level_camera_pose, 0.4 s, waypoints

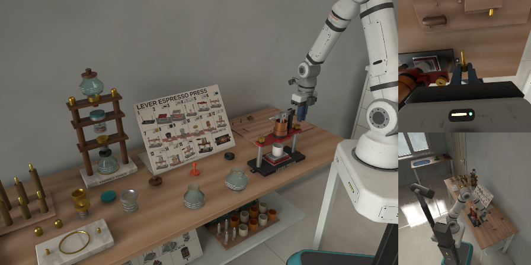R 445 572 1182, 0 100 0, 85 0 53, 13. Base. Camera 717, -1 47 88, 100 2 0
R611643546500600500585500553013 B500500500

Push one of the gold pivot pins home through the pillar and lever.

R613614515500600500585500553000
